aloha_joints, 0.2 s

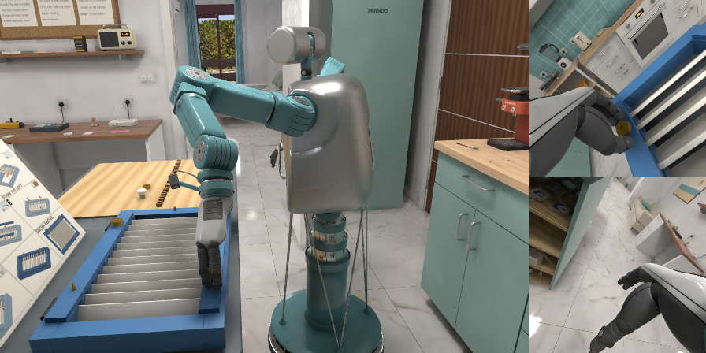R joints 27 111 -79 142 -10 -33 102, 261 -395 795, -8 0 -100, 100 0 -8, 96, tips 15 -12 123, 21 106 124, 4 106 125. L joints 125 34 95 101 -87 -35 -33, 127 749 950, 0 -1 -100, 36 -93 1, 33, tips 15 -23 125, 22 -71 126, 3 -70 125. Torso joints 248. Base. Camera -139 1286 1340, 27 -90 -33, -96 -28 -2
[2.175, 0.586, 1.663, 1.769, -1.514, -0.607, -0.578, 0.35, 0.015, -0.023, 0.125, 0.022, -0.071, 0.126, 0.003, -0.070, 0.125, 0.468, 1.936, -1.375, 2.487, -0.175, -0.569, 1.788, 1.00, 0.015, -0.012, 0.123, 0.021, 0.106, 0.124, 0.004, 0.106, 0.125, 0.248, 0.000, 0.000, 0.000]

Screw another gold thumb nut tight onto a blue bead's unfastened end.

[1.948, 0.554, 1.636, 1.678, -1.742, -0.746, 0.032, 0.34, 0.016, -0.022, 0.125, 0.022, -0.071, 0.126, 0.003, -0.070, 0.125, 0.469, 1.935, -1.377, 2.487, -0.177, -0.570, 1.789, 1.00, 0.015, -0.012, 0.123, 0.021, 0.106, 0.124, 0.004, 0.106, 0.125, 0.248, 0.000, 0.000, 0.000]
